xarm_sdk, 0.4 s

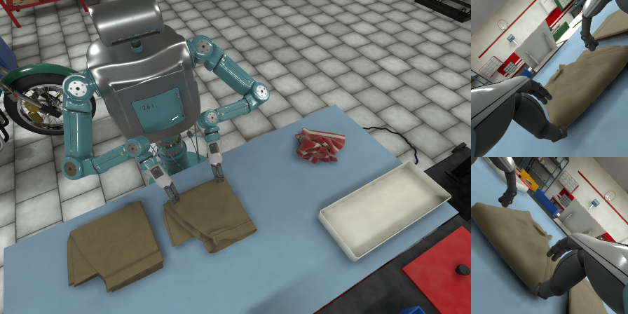R 469 -97 72, 21 4 -98, 96 17 22, 65, tips 15 7 125, 21 87 126, 4 87 125. L 469 99 73, 21 -4 -98, -96 20 -22, 65, tips 15 -7 125, 21 -87 125, 4 -87 126. Base. Camera 1017 -81 956, -53 26 -81, 47 88 -2
right.set_servo_cartesian([469.0, -96.6, 72.4, 167.6, 0.2, 100.1])
right.set_gripper_position(573)
right.move_thumb(15.2, 7.0, 124.5)
right.move_index(21.3, 86.7, 125.5)
right.move_middle(4.0, 86.7, 125.2)
left.set_servo_cartesian([468.7, 99.3, 72.9, -167.5, 0.0, -101.6])
left.set_gripper_position(571)
left.move_thumb(15.2, -7.0, 124.6)
left.move_index(20.7, -86.6, 124.8)
left.move_middle(3.8, -86.6, 125.5)
base.move(0.0, 0.0, 0.0)

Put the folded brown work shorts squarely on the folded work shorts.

right.set_servo_cartesian([471.8, -95.4, 29.5, 165.4, 0.1, 100.1])
right.move_thumb(15.4, 7.1, 124.5)
right.move_index(21.3, 86.9, 125.5)
right.move_middle(4.0, 86.9, 125.2)
left.set_servo_cartesian([473.9, 99.7, 30.6, -165.4, 0.1, -101.7])
left.set_gripper_position(574)
left.move_thumb(15.3, -7.4, 124.5)
left.move_middle(3.8, -86.4, 125.0)
base.move(0.2, 0.2, 0.0)
